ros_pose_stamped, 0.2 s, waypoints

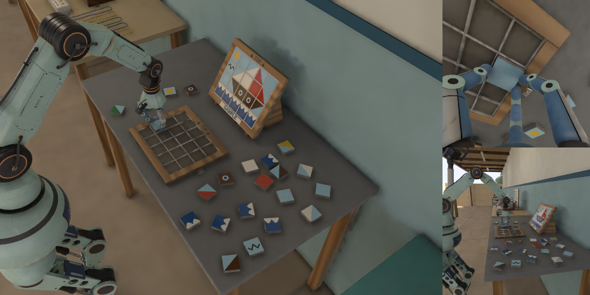R 457 207 33, -3 -1 -100, -17 99 0, 37, tips 0 -53 146, 11 7 146, -12 6 146. Base. Camera 242 -889 1074, 28 61 -74, 91 -41 1
pose: {position: {x: 0.4568, y: 0.2066, z: 0.0333}, orientation: {x: 0.085, y: -0.996, z: 0.003, w: 0.014}}
gripper: {position: 0.0374}
thumb: {thumb_x: 0.0000, thumb_y: -0.0532, thumb_z: 0.1462}
index: {index_x: 0.0113, index_y: 0.0067, index_z: 0.1464}
middle: {middle_x: -0.0121, middle_y: 0.0064, middle_z: 0.1460}
base: {forward: 0.0000, left: 0.0000, turn_left: 0.000}

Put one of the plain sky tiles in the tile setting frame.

pose: {position: {x: 0.4568, y: 0.2066, z: 0.0337}, orientation: {x: 0.083, y: -0.996, z: 0.002, w: 0.007}}
gripper: {position: 0.0548}
thumb: {thumb_x: 0.0000, thumb_y: -0.0697, thumb_z: 0.1452}
index: {index_x: 0.0183, index_y: 0.0107, index_z: 0.1459}
middle: {middle_x: -0.0191, middle_y: 0.0104, middle_z: 0.1454}
